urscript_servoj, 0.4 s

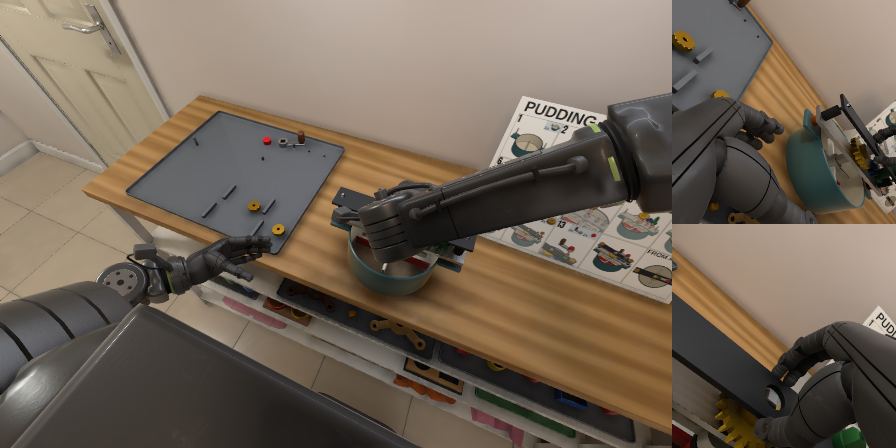R joints 111 -1 -123 114 50 -79 129, 468 58 160, 26 -3 -97, 97 -3 26, 35, tips 12 14 105, 20 60 105, 6 63 105, -8 36 47, -18 35 42. L joints -44 13 37 129 103 -58 31, 299 265 126, 29 -96 -3, -89 -29 36, 81, tips 13 10 103, 18 -89 104, 3 -90 105, -11 -90 102, -24 -88 86. Torso joints 776. Base. Camera 119 32 586, 54 24 -81, 41 -91 0
servoj([1.9457, -0.0213, -2.1507, 1.9857, 0.8652, -1.3809, 2.2571]) # right
rq_move(144) # right
set_thumb([0.012, 0.014, 0.105]) # right
set_index([0.020, 0.060, 0.105]) # right
set_middle([0.006, 0.063, 0.105]) # right
set_ring([-0.008, 0.036, 0.047]) # right
set_little([-0.018, 0.035, 0.042]) # right
servoj([-0.7635, 0.2291, 0.6396, 2.2452, 1.8061, -1.0193, 0.5343]) # left
rq_move(0) # left
set_thumb([0.013, 0.010, 0.103]) # left
set_index([0.018, -0.089, 0.104]) # left
set_middle([0.003, -0.090, 0.105]) # left
set_ring([-0.011, -0.090, 0.102]) # left
set_little([-0.024, -0.088, 0.086]) # left
set_torso([0.776])
set_base([0.000, 0.000, 0.0000])

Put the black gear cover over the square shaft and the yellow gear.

servoj([1.9232, -0.0297, -2.1630, 1.9760, 0.8449, -1.3824, 2.2691]) # right
rq_move(219) # right
set_thumb([0.014, 0.040, 0.098]) # right
set_index([0.018, 0.049, 0.102]) # right
set_middle([0.005, 0.047, 0.098]) # right
set_ring([-0.008, 0.035, 0.047]) # right
servoj([-0.7642, 0.2284, 0.6401, 2.2455, 1.8070, -1.0198, 0.5333]) # left
set_base([0.000, 0.000, -0.0001])
